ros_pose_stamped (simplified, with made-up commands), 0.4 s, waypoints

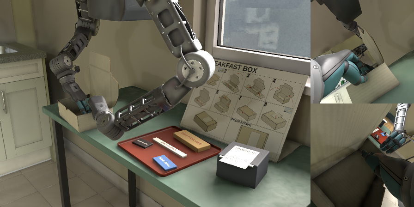R 126 -160 827, 4 -14 -99, -31 94 -15, 27, tips 55 104 74, 27 143 97, 6 148 107, -18 144 98. L 101 -24 879, -4 -84 -54, 3 54 -84, 13, tips 15 -32 124, 21 -60 125, 4 -60 125, -13 -61 121. Base. Camera 507 1123 1330, -48 -81 -33, -86 51 0
right_pose: {position: {x: 0.1257, y: -0.1604, z: 0.8273}, orientation: {x: -0.160, y: 0.984, z: -0.073, w: 0.010}}
right_gripper: {position: 0.0267}
right_thumb: {thumb_x: 0.0553, thumb_y: 0.1039, thumb_z: 0.0741}
right_index: {index_x: 0.0266, index_y: 0.1432, index_z: 0.0971}
right_middle: {middle_x: 0.0057, middle_y: 0.1480, middle_z: 0.1073}
right_ring: {ring_x: -0.0177, ring_y: 0.1443, ring_z: 0.0984}
left_pose: {position: {x: 0.1008, y: -0.0238, z: 0.8793}, orientation: {x: -0.023, y: -0.877, z: 0.480, w: 0.008}}
left_gripper: {position: 0.0133}
left_thumb: {thumb_x: 0.0149, thumb_y: -0.0318, thumb_z: 0.1243}
left_index: {index_x: 0.0210, index_y: -0.0604, index_z: 0.1252}
left_middle: {middle_x: 0.0040, middle_y: -0.0599, middle_z: 0.1249}
left_ring: {ring_x: -0.0126, ring_y: -0.0609, ring_z: 0.1211}
base: {forward: 0.0000, left: 0.0000, turn_left: 0.000}

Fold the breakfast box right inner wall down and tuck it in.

right_pose: {position: {x: 0.1236, y: -0.1406, z: 0.8293}, orientation: {x: -0.159, y: 0.985, z: -0.072, w: 0.010}}
right_gripper: {position: 0.0290}
right_thumb: {thumb_x: 0.0559, thumb_y: 0.1040, thumb_z: 0.0742}
right_index: {index_x: 0.0264, index_y: 0.1427, index_z: 0.0970}
right_middle: {middle_x: 0.0019, middle_y: 0.1556, middle_z: 0.0987}
right_ring: {ring_x: -0.0180, ring_y: 0.1449, ring_z: 0.0977}
left_pose: {position: {x: 0.0998, y: -0.0255, z: 0.8793}, orientation: {x: -0.024, y: -0.877, z: 0.481, w: 0.008}}
left_gripper: {position: 0.0000}
left_thumb: {thumb_x: 0.0148, thumb_y: -0.0342, thumb_z: 0.1232}
left_index: {index_x: 0.0210, index_y: -0.0595, index_z: 0.1249}
left_middle: {middle_x: 0.0038, middle_y: -0.0597, middle_z: 0.1251}
left_ring: {ring_x: -0.0127, ring_y: -0.0613, ring_z: 0.1216}
base: {forward: -0.0003, left: 0.0001, turn_left: -0.001}
